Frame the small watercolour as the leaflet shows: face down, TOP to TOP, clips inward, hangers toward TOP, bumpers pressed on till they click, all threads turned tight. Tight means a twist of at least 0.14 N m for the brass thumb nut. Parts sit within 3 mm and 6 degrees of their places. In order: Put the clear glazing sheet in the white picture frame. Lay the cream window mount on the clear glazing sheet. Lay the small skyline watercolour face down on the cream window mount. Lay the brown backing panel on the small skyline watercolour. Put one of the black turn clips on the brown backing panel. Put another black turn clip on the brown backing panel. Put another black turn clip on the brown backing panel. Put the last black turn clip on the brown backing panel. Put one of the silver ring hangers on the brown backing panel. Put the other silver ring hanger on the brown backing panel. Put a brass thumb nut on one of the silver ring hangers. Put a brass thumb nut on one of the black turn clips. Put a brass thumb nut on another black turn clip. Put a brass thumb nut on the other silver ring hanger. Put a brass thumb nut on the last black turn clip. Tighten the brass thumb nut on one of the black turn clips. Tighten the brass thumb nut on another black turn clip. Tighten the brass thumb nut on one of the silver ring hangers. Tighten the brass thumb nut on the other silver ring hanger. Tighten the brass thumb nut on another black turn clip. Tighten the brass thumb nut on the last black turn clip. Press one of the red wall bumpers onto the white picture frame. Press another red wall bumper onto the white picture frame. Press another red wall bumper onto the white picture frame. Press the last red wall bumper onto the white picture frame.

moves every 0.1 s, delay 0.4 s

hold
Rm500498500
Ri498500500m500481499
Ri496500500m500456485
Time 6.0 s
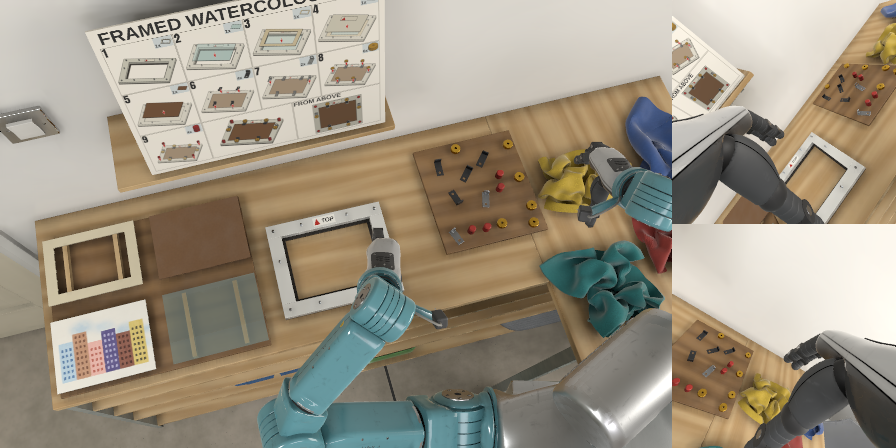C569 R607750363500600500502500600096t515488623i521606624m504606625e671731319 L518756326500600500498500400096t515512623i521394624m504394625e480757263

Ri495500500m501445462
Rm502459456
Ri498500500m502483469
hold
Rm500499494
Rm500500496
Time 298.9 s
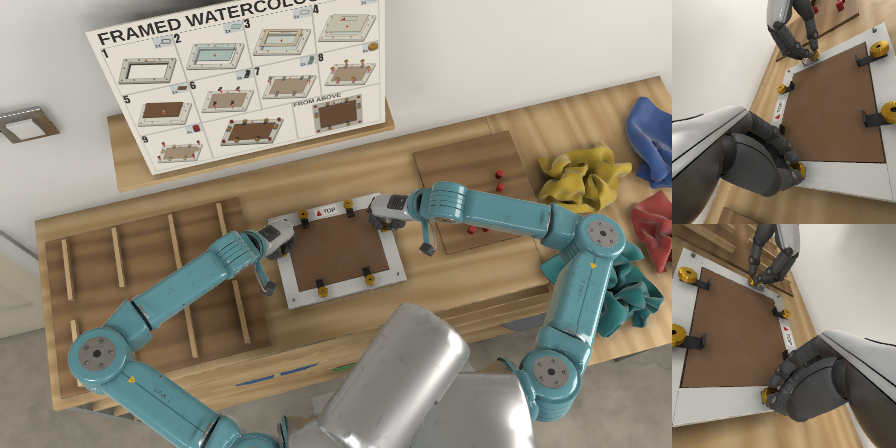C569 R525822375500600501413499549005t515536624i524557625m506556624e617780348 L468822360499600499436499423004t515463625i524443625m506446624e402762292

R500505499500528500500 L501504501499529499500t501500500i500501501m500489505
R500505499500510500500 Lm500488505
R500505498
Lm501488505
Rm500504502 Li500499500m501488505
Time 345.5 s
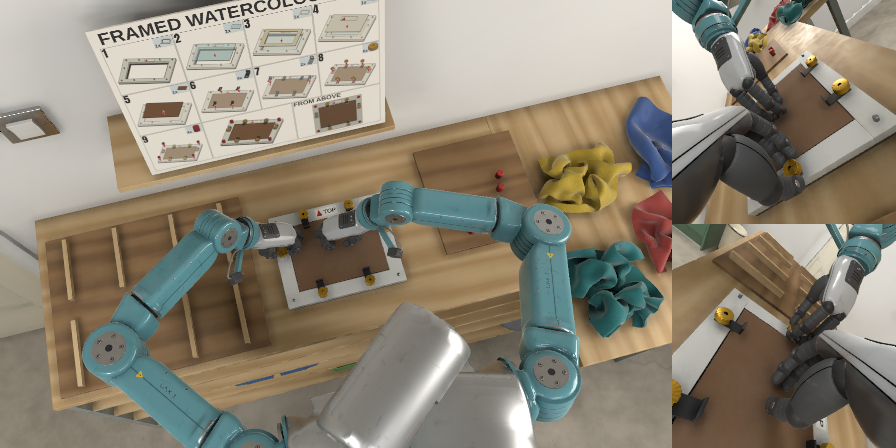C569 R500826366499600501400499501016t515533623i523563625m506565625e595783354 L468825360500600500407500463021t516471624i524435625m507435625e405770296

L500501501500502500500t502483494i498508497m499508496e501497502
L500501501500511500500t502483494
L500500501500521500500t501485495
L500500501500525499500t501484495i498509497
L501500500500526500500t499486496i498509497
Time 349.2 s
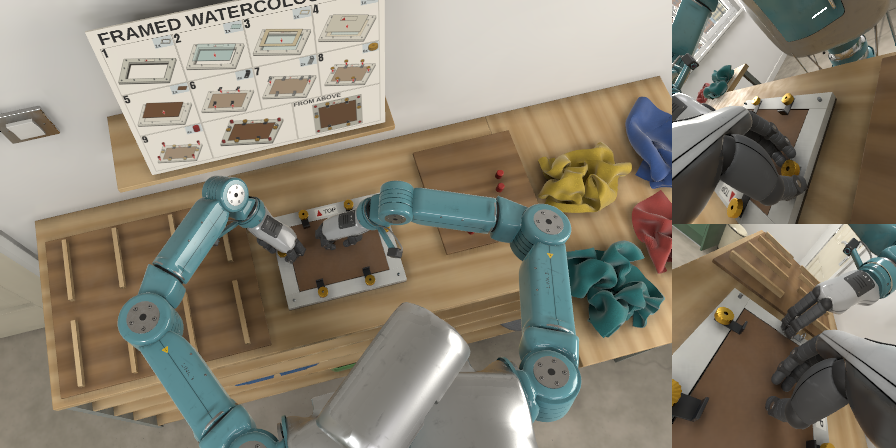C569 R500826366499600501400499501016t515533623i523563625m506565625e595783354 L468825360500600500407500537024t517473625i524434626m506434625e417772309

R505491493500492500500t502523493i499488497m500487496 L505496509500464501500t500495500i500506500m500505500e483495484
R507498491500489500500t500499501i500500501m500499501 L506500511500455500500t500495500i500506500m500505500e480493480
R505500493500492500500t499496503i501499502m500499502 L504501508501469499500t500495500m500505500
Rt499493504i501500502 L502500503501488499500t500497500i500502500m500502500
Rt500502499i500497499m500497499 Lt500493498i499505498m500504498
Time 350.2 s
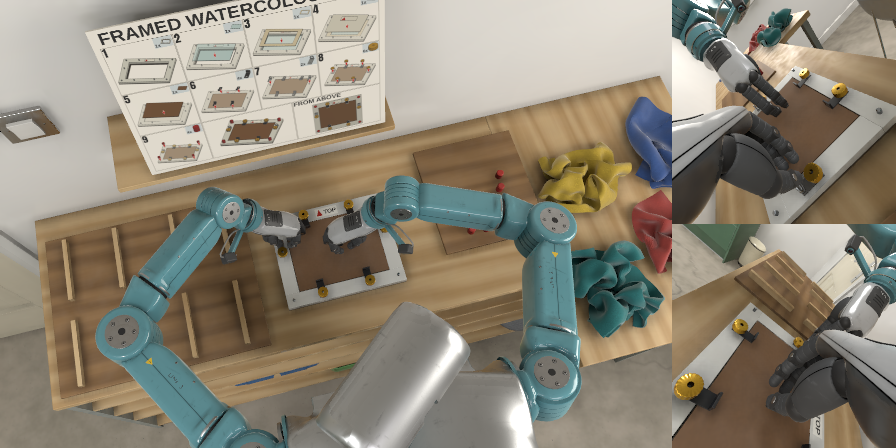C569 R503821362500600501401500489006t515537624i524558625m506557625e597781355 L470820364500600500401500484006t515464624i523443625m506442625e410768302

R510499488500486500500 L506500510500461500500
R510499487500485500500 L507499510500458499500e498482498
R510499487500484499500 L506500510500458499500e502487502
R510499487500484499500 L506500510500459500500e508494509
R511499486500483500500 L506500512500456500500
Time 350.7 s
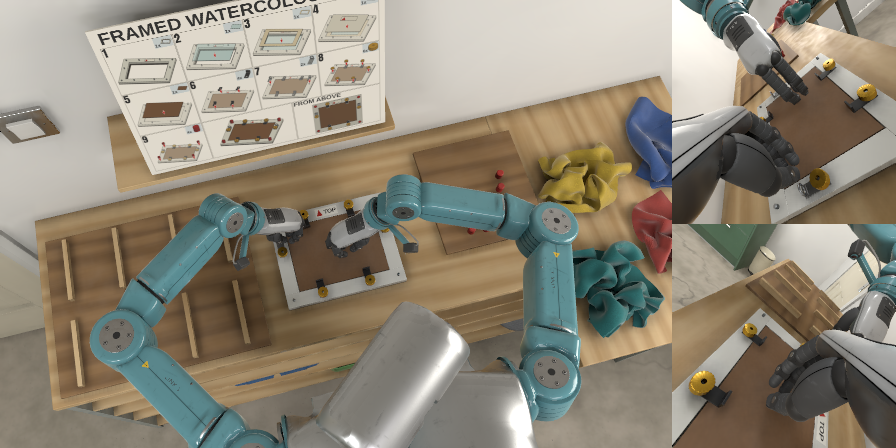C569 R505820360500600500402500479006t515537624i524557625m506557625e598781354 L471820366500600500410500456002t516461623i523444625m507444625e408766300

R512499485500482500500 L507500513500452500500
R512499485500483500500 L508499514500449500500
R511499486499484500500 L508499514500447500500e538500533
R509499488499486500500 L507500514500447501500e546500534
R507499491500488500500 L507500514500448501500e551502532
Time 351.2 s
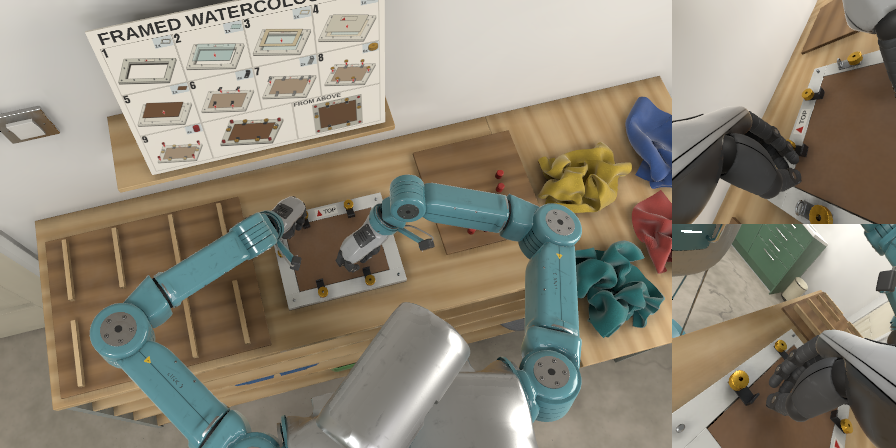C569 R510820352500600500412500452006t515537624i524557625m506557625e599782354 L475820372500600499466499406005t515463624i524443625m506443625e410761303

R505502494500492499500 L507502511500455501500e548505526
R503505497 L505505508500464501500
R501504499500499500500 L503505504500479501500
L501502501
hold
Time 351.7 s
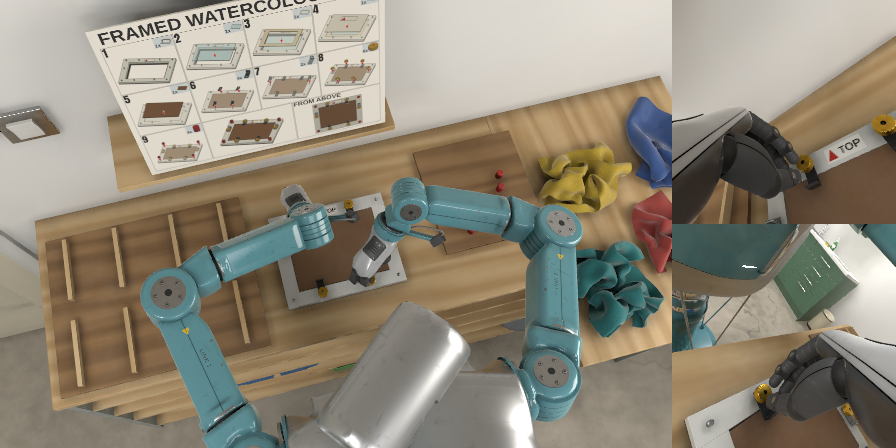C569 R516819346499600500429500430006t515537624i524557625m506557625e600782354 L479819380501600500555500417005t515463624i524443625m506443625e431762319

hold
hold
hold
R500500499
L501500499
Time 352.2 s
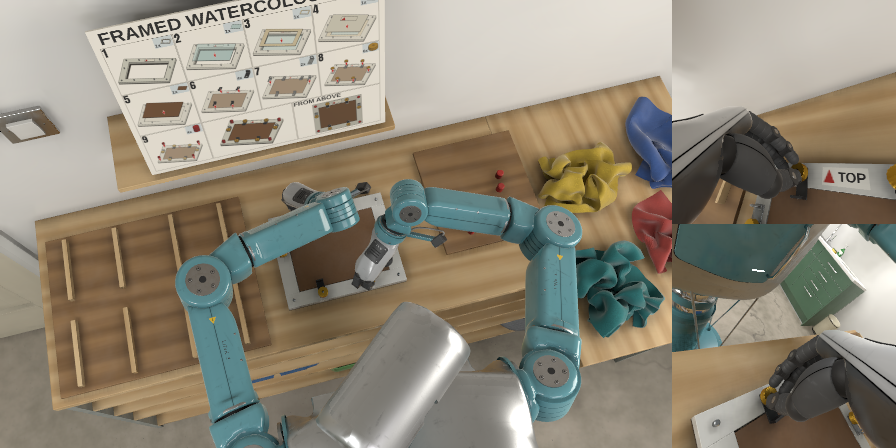C569 R517820345500600500432500427006t515537624i524557625m506557625e600783353 L480820382500600500580500440005t515463624i524443625m506443625e441764324

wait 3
R500505500 L500505501
R500509500500504500500 L499509501499503499500
R500508500500524499500 L499508501499523499500
R501505501500545499500 L499506500499544500500e463496484
R501505501499554500500 L499505499500554500500i501498501e456495478
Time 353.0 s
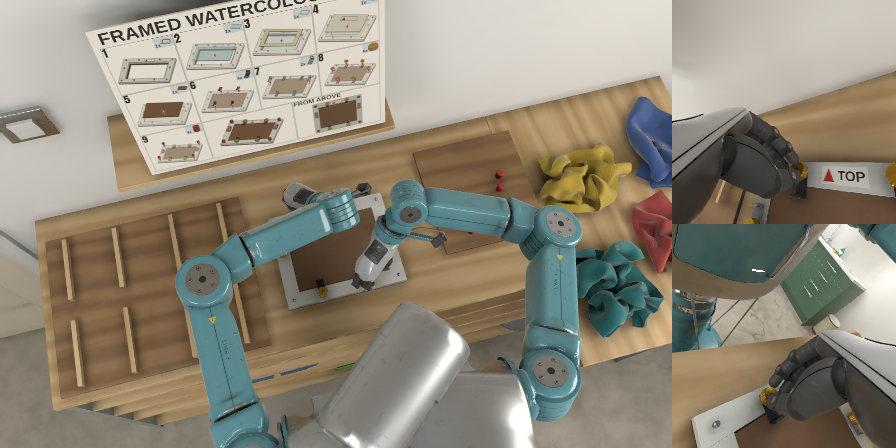C569 R517820345500600500431500427006t515537624i524557625m506557625e600783353 L480820381500600500580500440005t515463624i524443625m506443625e441764324

R502505500499555500500 L499505499499555500500m501499501e459498476
R502505500499552500500e510509493 L499505499499553499500i501497501m501498501e467500477
R501505500499549500500m500501502 L499505499499550499500e475498482
R501504500499548500500 L500505499499547500500i501496502e484497487
R501504500499545499500m500502502 L500505500500544500500m500498501e491501492
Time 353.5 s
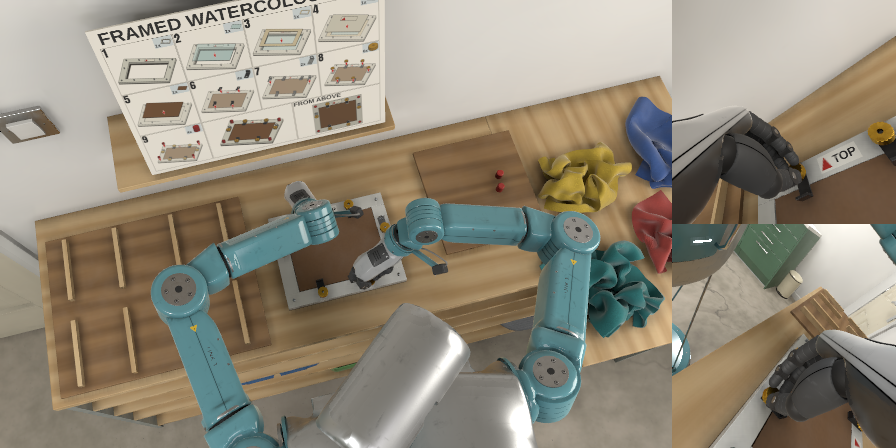C569 R516822344500600501404500471005t515537624i524557625m506556624e609783350 L480822382500600500540500408003t515463624i523445625m506444625e429763318

R501505499499542499500t499500500m501502502 L499505500500541499500i501495502
R501505499499540499500 L499505501500540499500
R501505499499540500500m500502502 L500505501500540500500
R501505499499540499500e458501507 L500505501500540500500i502494501e515532510
R500505498499540499500e457478513 L500505500499540500500i501496501e524537514
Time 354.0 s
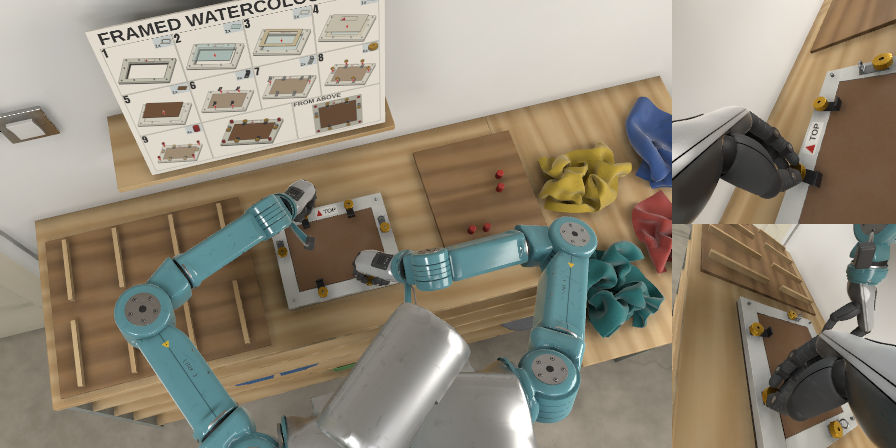C569 R516822344500600500417500555005t515537624i524557625m506556625e606788350 L480822382500600500454500411004t515463624i523445625m507443625e418762310

R499505498499541499500m500503503e456449517 L499504500499541500500i500501500m500497502e533527518
R500505499499542499500e455437513 L500504499499543500500i499503499m500496502
R501504500499541499500t501500500e459444505 L500503499500541500500t499501501m500495503
R501500499499527499500m501504503e474464500 L500499500500527500500i499503499
R501496499500507500500e491475499 L500495500499507501500m501494503
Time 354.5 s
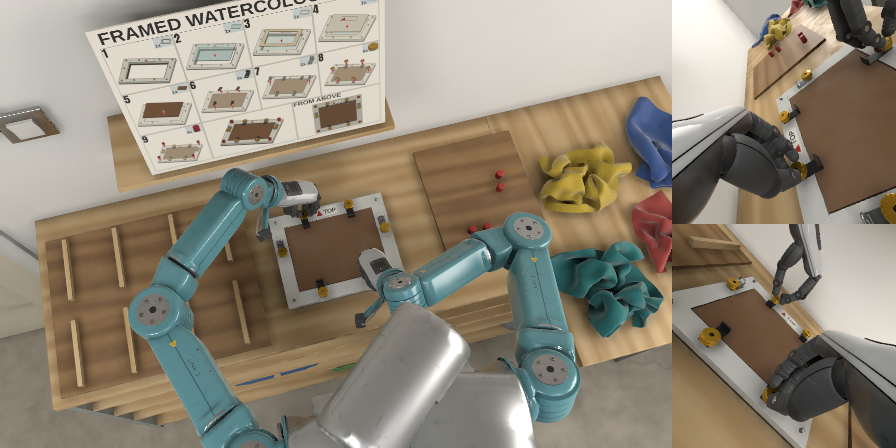C569 R516822344499600500474500597005t515537624i524557625m506556624e586788354 L479822382500600500407500463006t515463624i525440626m506445624e423774313

R501495499500482500500m501504502e512470502 L501494499499482501500i500502499
R501496500500463500500m500502500e530471503 L500495499500463501500i500500499m500499500
R500498500499454500500m499498498e543480502 L499498499500454500500i500499500m500502499
R501499500499453500500 L500499499500452499500m500503499
R501499500500453500500e551493497 L501500499500453499500
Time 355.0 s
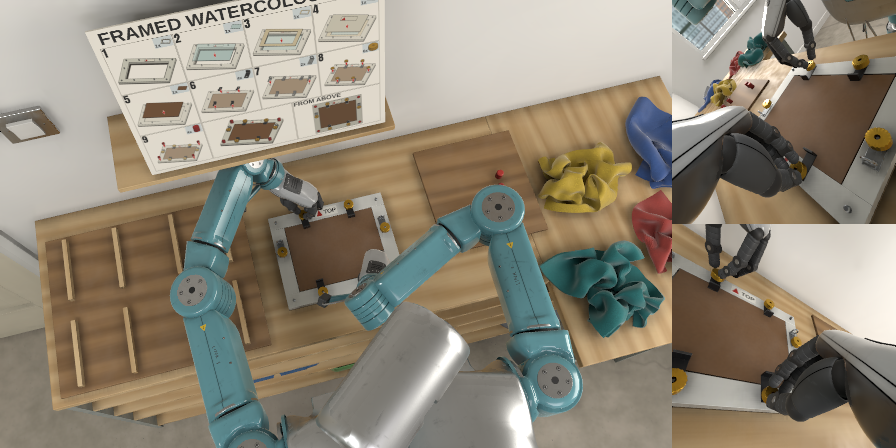C569 R516821344500600500526500597006t515537624i524557625m507558627e570764357 L479821382501600499401501515006t515464625i524443626m506442626e439774322

R501500500500454501500 L501500499500454500500e482495486
R501500501500454501500 L501500499500455500500e492506492
R501500501499456501500 L501500500500456499500
R500500501499458500500 L500500501501458499500
R500500501499461500500e516486493 L500500500501460500500
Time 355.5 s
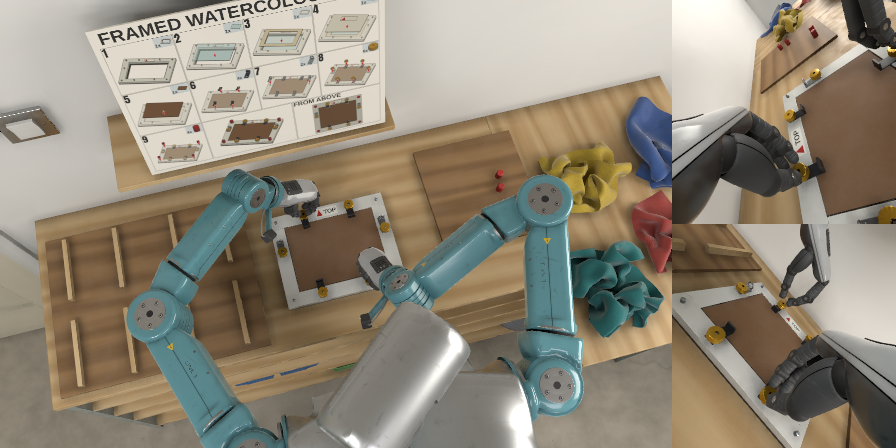C569 R516820344501600500451501587005t515537624i524557625m506558626e591755357 L479820382499600499419499441006t515464625i524443625m507442626e419774311

R500500502499463501500 L501500500500461500500
R500500502499465501500 L501500501499464500500
R499499502500467501500 L501500501500467500500
R499500501501468501500e499522504 L500501500500468501500
R499501501500465500500e498543507 L500501500499465501500
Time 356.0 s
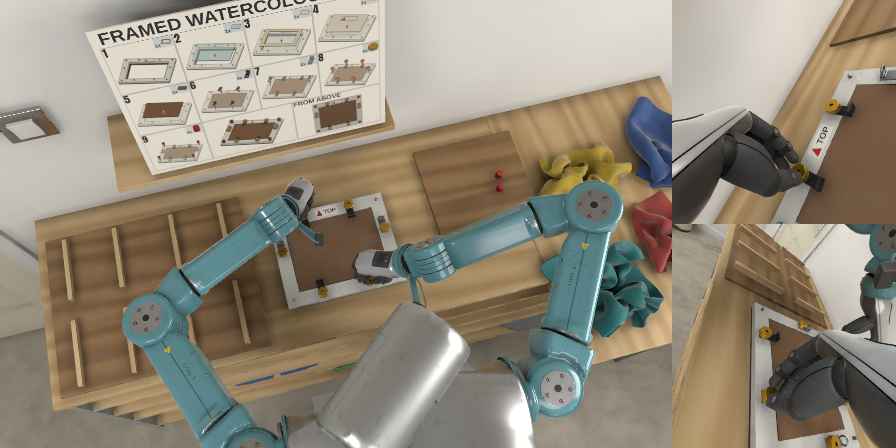C569 R517820344501600500404501527005t515537624i524557625m506558625e608750353 L480820382500600500483500401006t515464625i524443625m507443626e419776310

R501502501500457500500e488550508 L501502501499458500500
R500503500500453500500 L501504501500454500500e542510517
R499506499499467501500 L501506500500467501500
R499508499500488500500 L501509498499488501500
R500507500501515499500 L500507499500515500500
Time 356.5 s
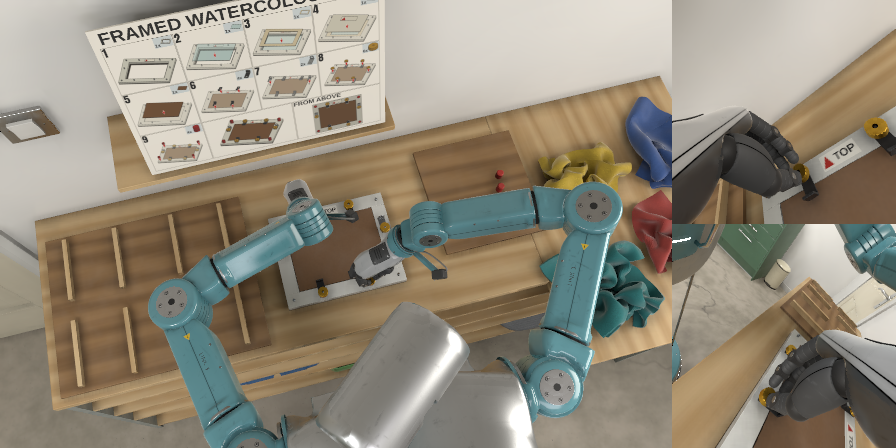C569 R516820345500600500406501466005t515537624i524557625m506558625e608756353 L480820382500600500545499411006t515464625i524443625m507443626e430777318

R501505501501536499500 L500506499500537500500
R502505501500545500500 L500505499499545500500
R502505501500543500500t499499500e518480494 L500504500499543500500e465497482
R502505500500540499500e509481496 L500504500499541499500t500499499m500496502e469496482
R502505500499539499500m501501502e505492498 L500504500499540499500i500501500m500495502e473498483
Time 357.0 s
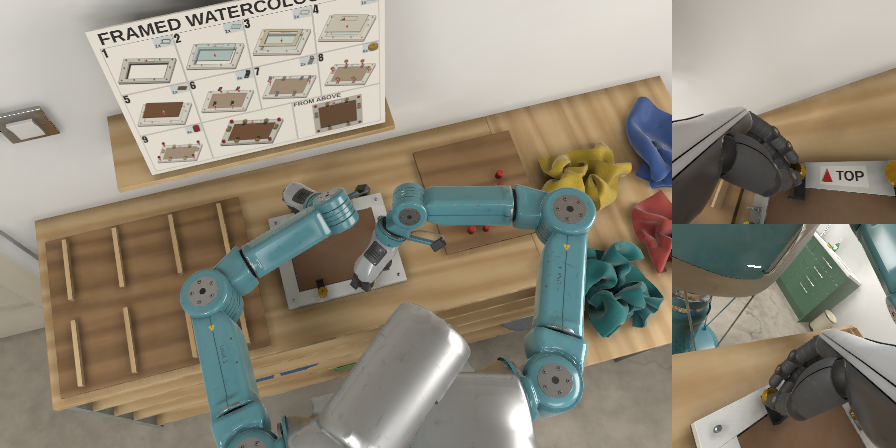C569 R516822344500600500424500435005t516537624i524557625m506556624e602766355 L480822382500600500574500433006t515464625i524443625m507444625e440780321

R502505499499540500500t500501500m501502501 L499504500500540499500m500494503e477499484
R502505499499541500500t500505498i499498499m500499500 L499503500500541499500m500493503e481498486
R501505499499542500500t501508498i499497499m500498500 L499503500500543499500m500492504
R501504499499544500500t501507498 L499503501500545500500t501500500m501491504
R501504499499546500500t501508498i499496499m500497500 L499504501500546500500
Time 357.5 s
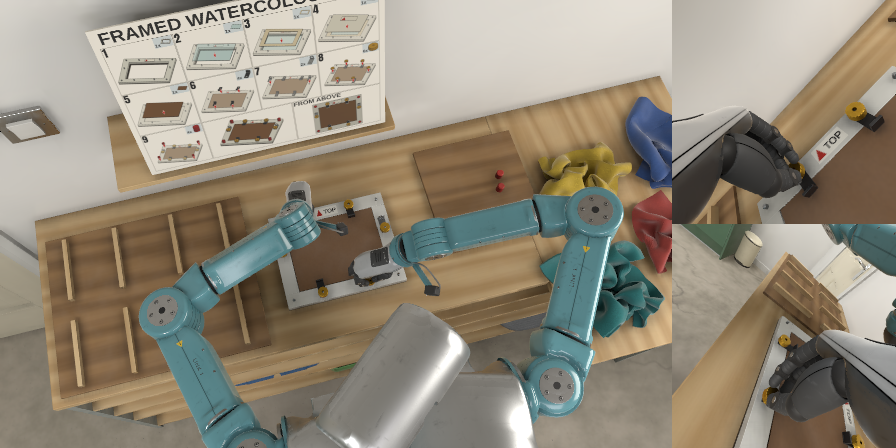C569 R516822344500600501400500504005t515537624i524557625m506557624e610758353 L480822382500600499508499400003t515463624i524442625m506447623e424778313

R500504499500547500500e454511510 L499504502500547499500m501490505
R500504499500548500500t501506498i499496499m499498500e448510507 L499504502500548499500i500501500
R500504499499548500500t500503499i499498499m499500500e447503504 L500504502500548499500m501490505
R500504499499547500500t500501499e446488500 L500504502500547499500m501489505
R500504499500547499500t500500499i500499500m500501501e448474497 L500504502500547499500t499500500
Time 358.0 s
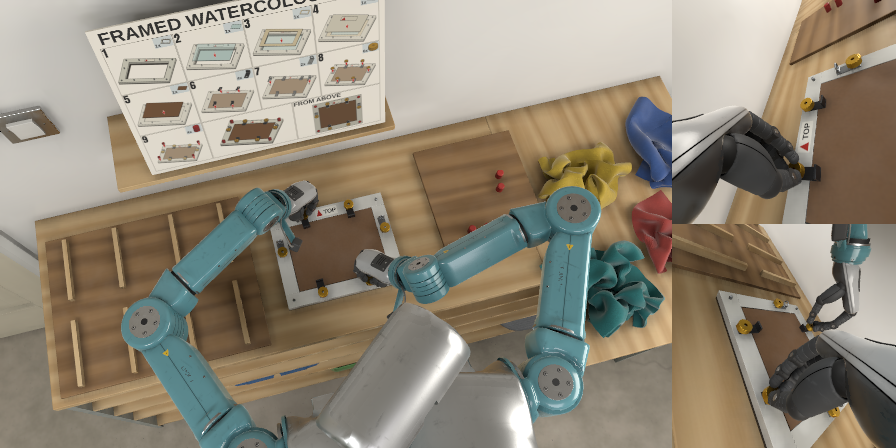C569 R516822344500600500431500572002t515540623i524557625m507556624e601764356 L479822381499600499436499423004t515463624i524443625m506446623e418777309

R500501499500538499500t500501500e458471493 L501502502501539499500m501488506
R501497499500521500500t501504499i500497499m500499500e478476494 L502497501501522500500
R501494500500498501500t501506498i499496498m500498499 L502495501500498500500m501488505
R501494500500474501500t500495501i500499500m500501501e521484501 L501496500500474501500
R500496500500458501500e536484502 L499497500500458500500m500504498
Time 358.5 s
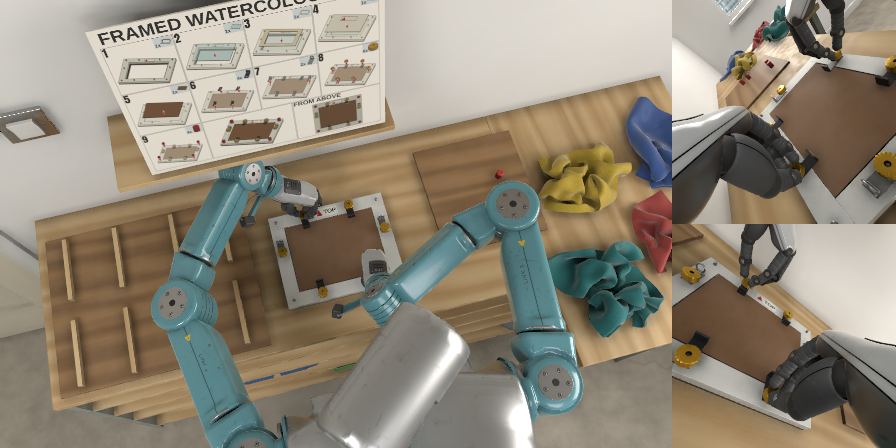C569 R516822344500600500510500600002t515540623i523557625m506556623e574761357 L479822382500600499400500497004t516463624i524443626m506445624e433777319

R500498500500452500500e546494502 L499498499501453500500i500499500m499509497
R501499500500452500500 L500499499501452499500m499508497
R502500501500453501500 L501499499500453499500
R501500501500454501500e551496493 L502500499500453499500m500502499e486498489
R501500501500454501500 L502500500500453499500
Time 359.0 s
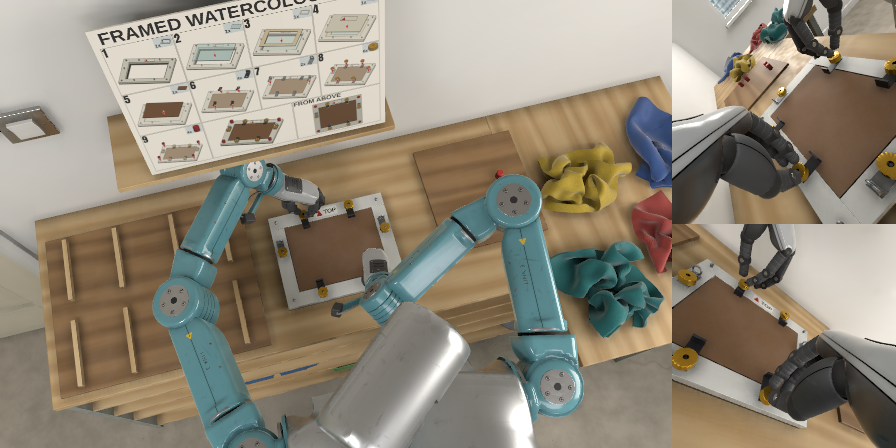C569 R516820344500600499494501600003t515539623i524556625m506557625e576751357 L479820382499600499402499482009t515463624i524444626m507434629e429777316

R500500501499456501500 L501500500500456499500
R500500501499460501500e521487491 L500499501500461500500
R500500501499463501500 L500500501500463500500
R500500501499466501500 L500500500500465500500
R500499502500469501500 L501500500500468500500
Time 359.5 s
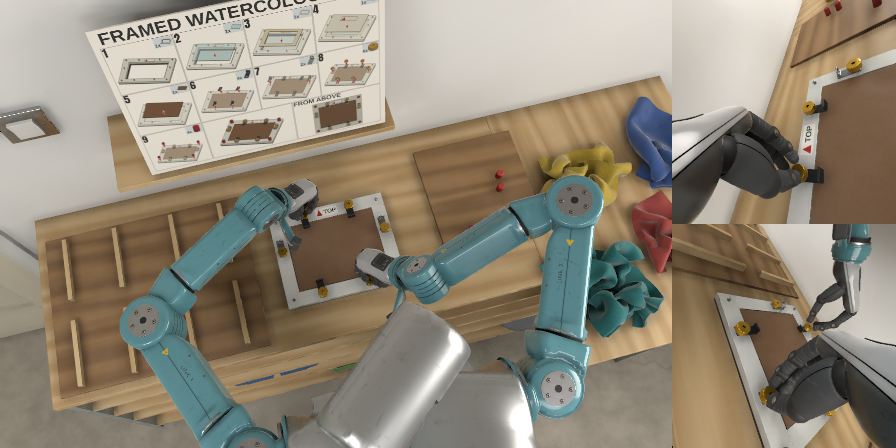C569 R517820344501600500421501561006t515537624i524557626m506557625e601750354 L480820381500600499449499414006t515464624i524443626m506443626e418775309

R499499502501471501500e501510502 L501500500500470500500
R499500501500471500500e504535507 L500501500500471500500
R500501500499469500500e502543508 L501501500500470501500
R500502501500462500500 L501502501499463501500
R500502500500456500500 L501501501500457500500e537498518
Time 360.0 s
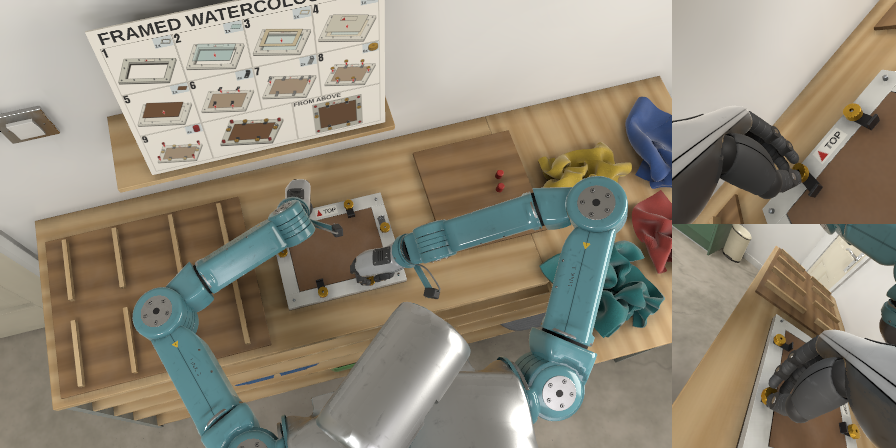C569 R517820344501600500400501499006t515536624i524557626m506557625e606742351 L480820382501600499512499401006t515464624i524443626m507443626e424776313

R500505499500463501500 L501505500500464501500
R499508500500481501500 L500508500500482501500
R500508500500506500500 L500508500500506500500
R500505500501529499500e518488495 L500506499500529500500e474497490
R501505501501542499500e521472493 L500505499499543500500e463495484
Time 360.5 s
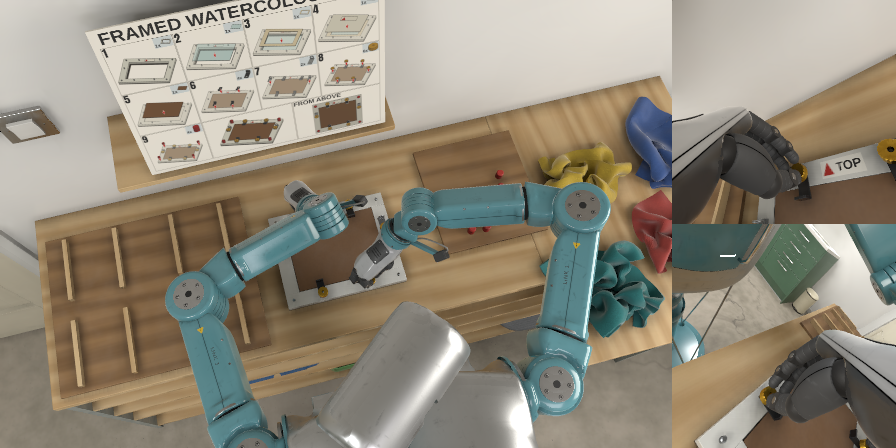C569 R517821345501600500420501440006t515536624i524557625m506557625e603759355 L480821382501600499569499428006t515464624i524443626m507443626e438777321

R502504501500541499500m501501502e514468493 L500504499499542500500m500497502e465497483
R502504501499535500500e506471494 L500504500500535499500e472499484
R502504500499532500500t499500501e501474495 L500504500500531499500t501500501i500501500m500494503
R502505499499530499500m500502503e497483497 L500503500499531499500
R502505498499532499500 L499503500499534500500m501492504
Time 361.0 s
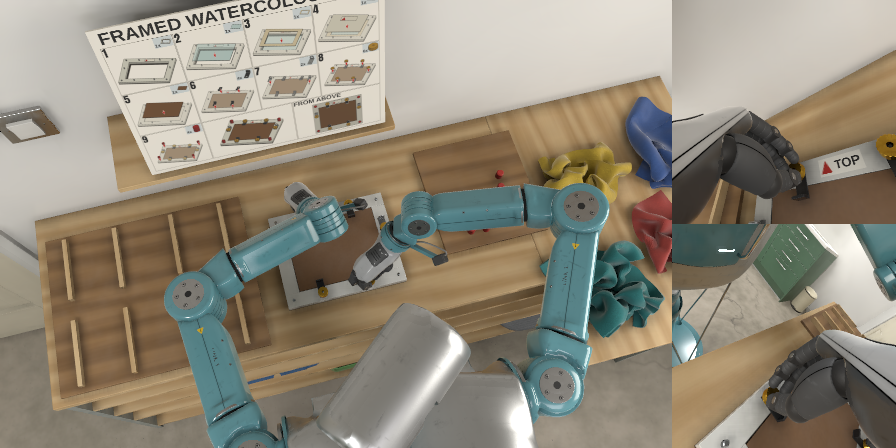C569 R516822344500600501411500455005t515536624i524557626m506556624e605756354 L480822382500600500555500416004t515463624i524442626m506446624e433776319

R503505499499535499500 L499504500500536500500m501492504
R502506499499538500500m500503502 L499504500500538499500m501492504
R501506499499540500500 L499504500500540499500m501491504
R501505499499543500500e473514510 L499504501500543499500
R501505499499545500500e461510510 L499504501500545499500t499500499i500501499m501490504
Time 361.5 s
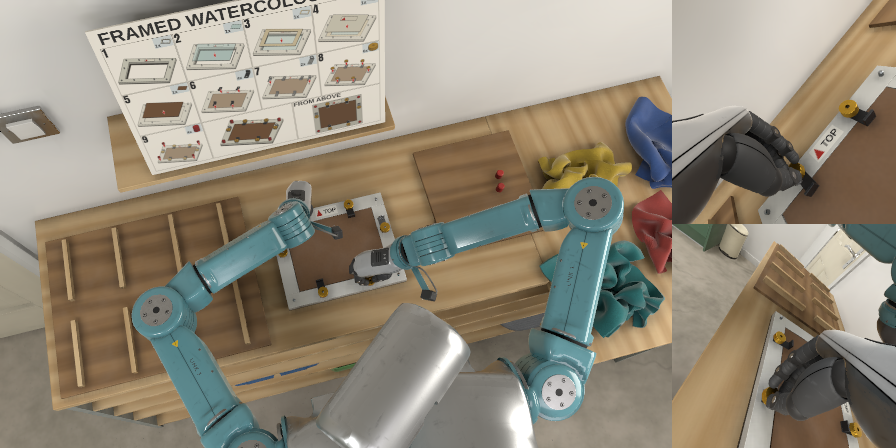C569 R516822344501600501401501513005t515536625i524557626m506556625e606746352 L480822382500600499498499400004t516463625i524443626m506446624e422775312

R500505499500546500500t501500499e453510509 L499504501500546499500
R500505499499547500500m500504503e449511505 L500504502500547500500m501490504
R500505499499547500500e449510502 L500504502501548500500m501490504
R501505499499547500500e451501498 L500504502501548499500m501489504
R500505499500547500500e452493494 L500504502500547499500m501489505
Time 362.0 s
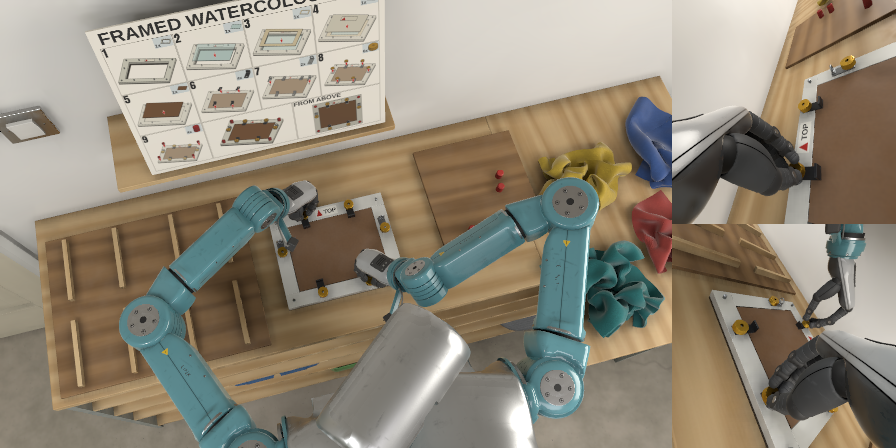C569 R516822344500600500435500576005t515536625i524557626m506556625e597754356 L479822382500600499432499427004t516463625i524443625m506445624e418775309

R500505499500534500500m501505503e467492494 L501504502500534499500i499500500
R501505499500515500500e484496496 L502504501500516500500
Lm500489505
R500505499
Rm500505503
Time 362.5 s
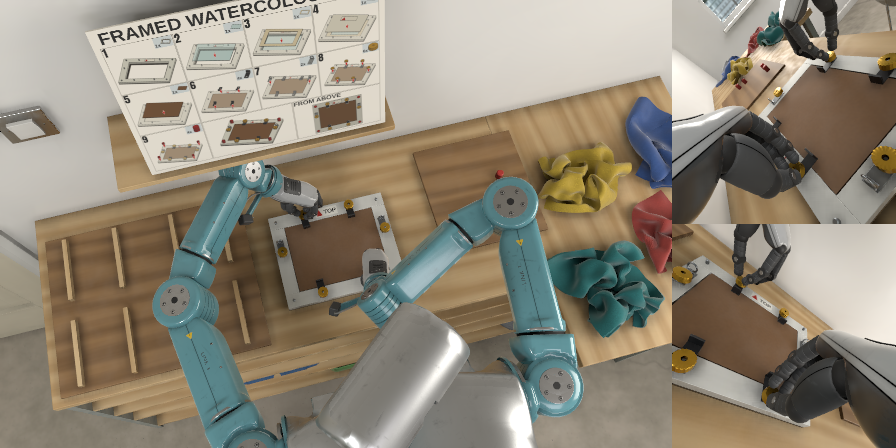C569 R516822344500600500514500599005t515536624i524557626m506556625e571755357 L479822382500600499400500502005t515463624i524443625m507444624e434776320

R500501500 L501500501
R500495500 L501494501i501500500
R501494500499486501500 L500494501500487500500
R501496500500467501500m500500499 L500496501501467500500m500503499
R500499500500456501500m500497498e540489503 L499499499501455500500m500508497
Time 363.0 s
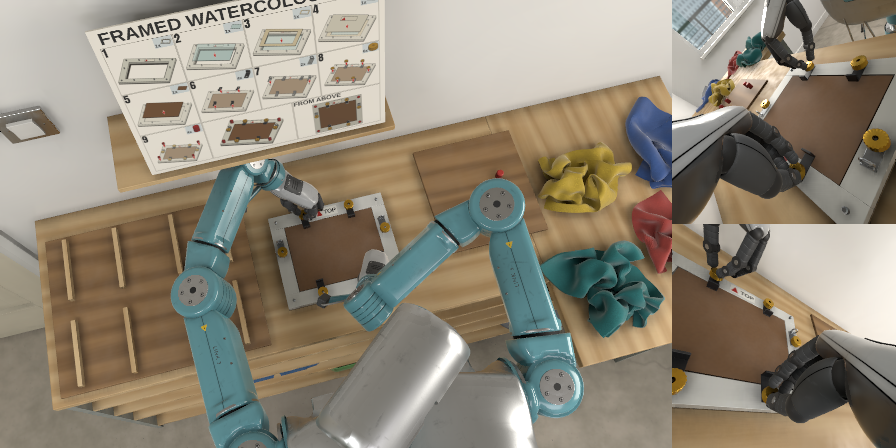C569 R516822344501600501527499596005t515536624i524557626m507557625e567753356 L479822382500600499401500516005t515463624i523443625m506443625e439774322

R500500500500453500500m500496498 L500500499500453499500m500508496
R501500500500453500500e550493499 L501501499500453499500m500505498
R501500500500454501500 L501500499500453499500
R501500500499454501500e548495492 L501499499500455499500e488499490
R501500501499455501500 L501500500500456499500e499516495
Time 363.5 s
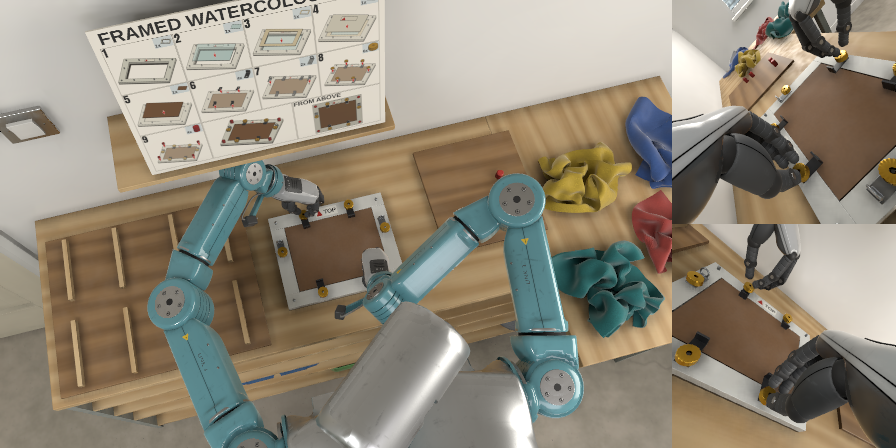C569 R516820344500600500489500599007t515537624i524557626m507560627e578750356 L479820382499600499403499477008t515463624i524443625m507438628e427776316

R500500501499459501500 L501501500500458500500e507523500
R500500501499463501500 L500500501501461500500
R500500500499464500500e501473491 L500500501501464500500e507506504
R500500501500467500500 L500500500500467500500
R499499502501472501500e493482496 L501500500499472501500
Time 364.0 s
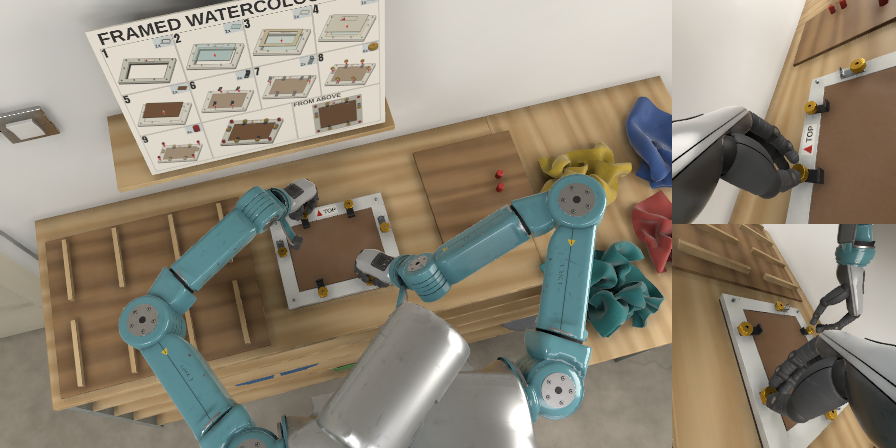C569 R517820344501600500418501558005t515537624i524557626m507557626e601747354 L480820381500600499451499413005t515463624i524443625m507443626e418776309

R499500502500476501500e502508502 L501500501499475501500e512498507
R500500501500477500500e509529507 L501501500500477500500
R500501500500476500500e510542509 L500502500500477500500
R500501500500472500500e506546509 L500500501499473501500e520499514
R500502500500461500500e493551510 L501501501499461501500
